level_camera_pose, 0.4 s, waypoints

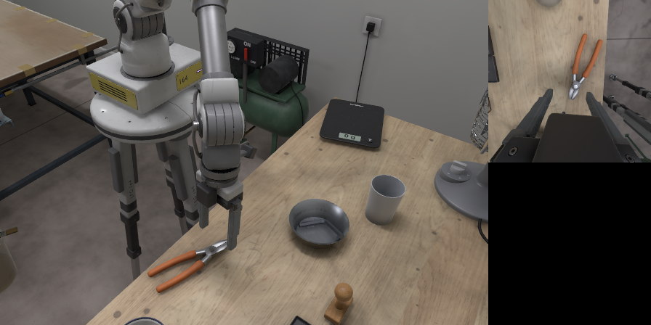R -49 590 480, -6 100 -7, -73 0 68, 67. Camera 670, 0 65 76, 100 0 0
R488647370494600493427500568067

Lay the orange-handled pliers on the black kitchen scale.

R476648367500600500442500582070
